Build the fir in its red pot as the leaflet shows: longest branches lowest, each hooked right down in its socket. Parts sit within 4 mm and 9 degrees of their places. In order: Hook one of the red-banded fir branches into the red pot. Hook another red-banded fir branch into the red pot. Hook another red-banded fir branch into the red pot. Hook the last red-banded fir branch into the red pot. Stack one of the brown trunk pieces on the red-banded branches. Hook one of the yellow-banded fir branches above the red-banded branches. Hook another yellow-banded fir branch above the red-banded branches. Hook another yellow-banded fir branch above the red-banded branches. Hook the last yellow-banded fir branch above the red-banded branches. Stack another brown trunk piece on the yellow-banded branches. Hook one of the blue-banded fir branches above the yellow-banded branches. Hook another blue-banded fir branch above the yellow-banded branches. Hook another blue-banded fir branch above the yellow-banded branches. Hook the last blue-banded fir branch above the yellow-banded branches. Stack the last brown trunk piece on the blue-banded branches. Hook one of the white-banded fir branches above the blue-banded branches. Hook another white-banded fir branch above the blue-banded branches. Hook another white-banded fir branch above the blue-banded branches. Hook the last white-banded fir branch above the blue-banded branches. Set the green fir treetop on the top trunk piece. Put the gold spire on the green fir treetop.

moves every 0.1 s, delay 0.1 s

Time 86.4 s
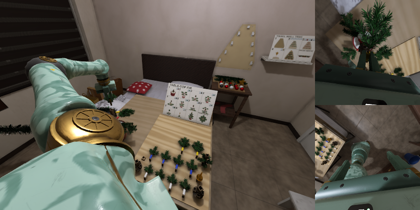C537 R594550217500600499552499415110e599516147 L420608404501600500592499539010e415533334 E559536

L496507502
L499502500
hold
hold
hold
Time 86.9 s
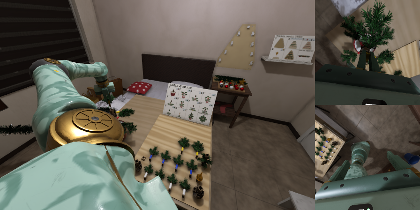C537 R594550217500600499552499415110e599516147 L418611405500600501591499541010e415535336 E559536

hold
L500501500
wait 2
L501500499
hold
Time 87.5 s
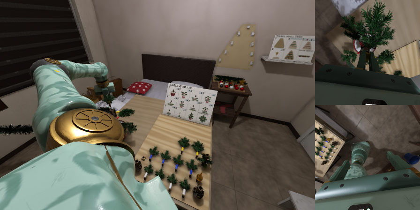C537 R594550217500600499552499415110e599516147 L418611405500600501591499541010e415535336 E559536

hold
L501506499499500501500
L502514497499501503500
L503521497499501504500
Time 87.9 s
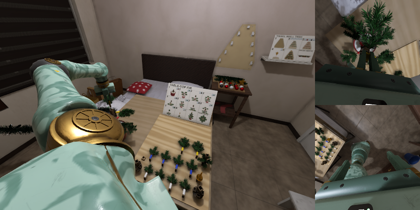C536 R594550217500600499552499415110e599516147 L418612405500600501591500541010e416535336 E559536

L502523498499500503500
L501519499
L500515499500500501500
L499512499
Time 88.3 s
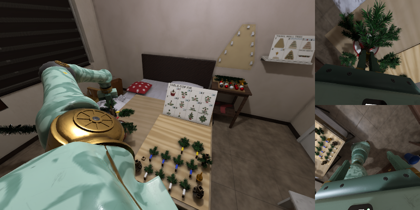C537 R594550217500600499552499415110e599516147 L419622404496600499592504540010e418538339 E559536

L499511499
L499510499
L499508500
L499504500
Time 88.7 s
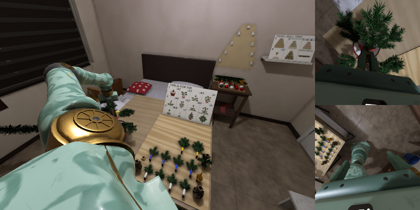C537 R594550217500600499552499415110e599516147 L419627404495600499592505540010e420539340 E559536

hold
hold
L500500500
hold
